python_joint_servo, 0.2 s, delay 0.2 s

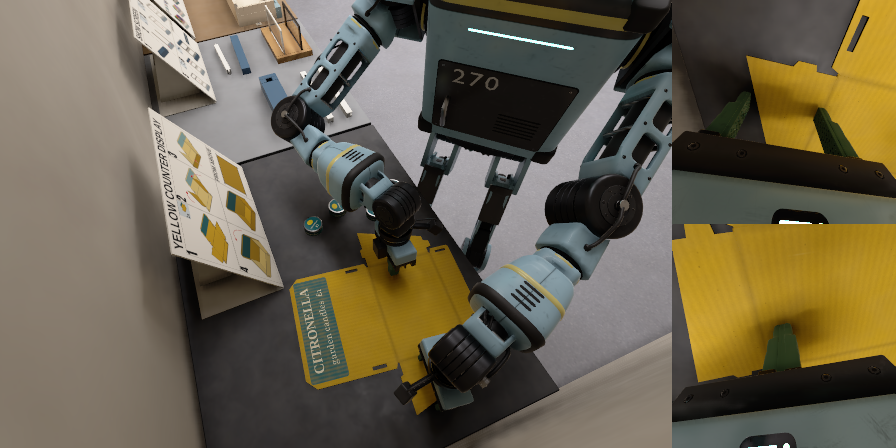R joints 68 28 -77 105 -129 84 -64, 421 -81 795, 10 10 -99, 70 70 14, 0. L joints 86 -6 -66 22 60 -79 -25, 616 75 798, -4 -4 -100, -77 -64 5, 80. Torso joints 465. Base. Camera 819 4 1551, -50 -29 -82, -44 90 -4
right.servo_j([1.195, 0.496, -1.338, 1.824, -2.258, 1.465, -1.112])
right.gripper.move(0.000)
left.servo_j([1.495, -0.102, -1.150, 0.377, 1.053, -1.378, -0.429])
left.gripper.move(0.080)
torso.move(0.465)
base.move(0.000, 0.000, 0.000)

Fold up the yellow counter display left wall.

right.servo_j([1.186, 0.493, -1.344, 1.809, -2.268, 1.446, -1.118])
left.servo_j([1.468, -0.068, -1.153, 0.478, 1.041, -1.398, -0.373])
